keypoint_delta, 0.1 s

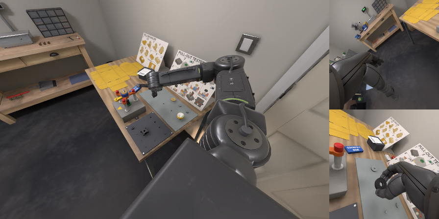R -62 453 532, -10 99 8, 12 -7 99, 29, tips 13 18 104, 20 59 105, 6 59 105, -8 35 47, -18 35 42. L -468 253 71, 0 100 0, 74 0 -67, 81, tips 13 10 103, 18 -89 104, 3 -90 105, -11 -90 102, -24 -88 86. Base. Head -48 49. Camera 595, 0 75 66, 100 0 0

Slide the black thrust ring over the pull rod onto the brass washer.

R434477501511498508500502479t501514497i499492499m499493498r500500500l501499501 L500500500500500500500500500 B500500500 E500500
